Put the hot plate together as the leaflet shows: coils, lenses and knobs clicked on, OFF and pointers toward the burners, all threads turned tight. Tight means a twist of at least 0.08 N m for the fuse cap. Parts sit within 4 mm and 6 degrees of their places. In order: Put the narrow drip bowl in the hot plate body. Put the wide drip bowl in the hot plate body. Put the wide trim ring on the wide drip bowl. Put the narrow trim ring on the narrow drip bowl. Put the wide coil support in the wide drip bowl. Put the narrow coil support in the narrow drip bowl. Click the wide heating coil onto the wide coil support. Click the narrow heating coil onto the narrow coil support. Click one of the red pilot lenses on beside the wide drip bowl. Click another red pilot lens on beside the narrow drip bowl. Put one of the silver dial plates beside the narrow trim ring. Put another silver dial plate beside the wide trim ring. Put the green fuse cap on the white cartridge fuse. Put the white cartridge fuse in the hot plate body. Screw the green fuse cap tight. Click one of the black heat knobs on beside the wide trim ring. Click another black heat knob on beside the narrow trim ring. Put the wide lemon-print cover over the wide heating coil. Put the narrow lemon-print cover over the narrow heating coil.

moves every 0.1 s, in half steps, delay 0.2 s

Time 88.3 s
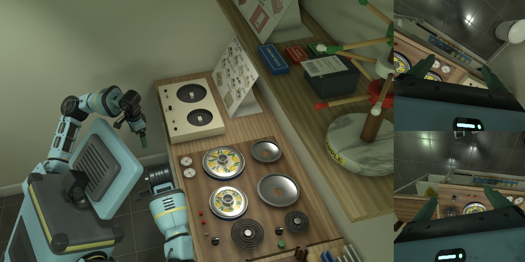C545 R454790433500600500446500584110e471762364 L416794533500600500447500585110e348765555

hold
R512500509
R533500520
R553502534
R565502543
R561500540e504502535
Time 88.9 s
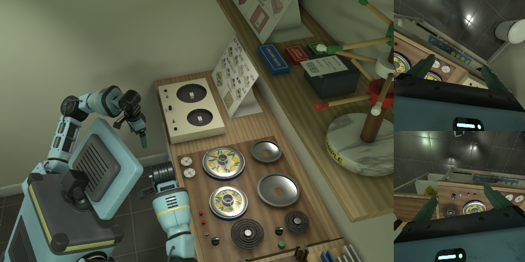C545 R461790437500600500446500584110e472763367 L416793533500600500447500585110e348765555

R546500531e501498525
R526500517
R510500506
R503500501
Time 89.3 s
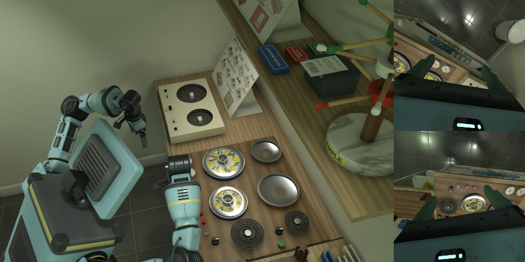C545 R471790444499600499446500584110e473763373 L416793533500600500447500585110e348764555

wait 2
B502502498
B508506494
B516512487
B524517480
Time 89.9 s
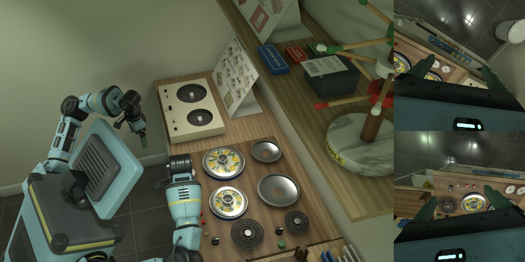C545 R471790444500600500446500584110e473764374 L417793533500600500447500585110e350764557

B531522475
B537527470
B542530466
B546533463
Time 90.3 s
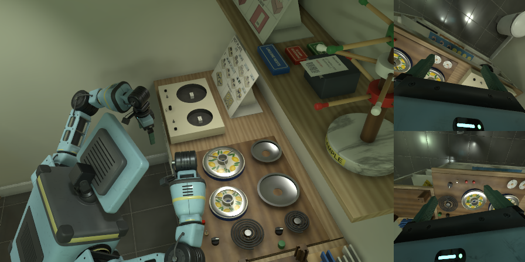C545 R478790448500600500452500588110e475764379 L429793541500600500452500588110e365764571

B548534461
B549534461
B548533462
B545532463
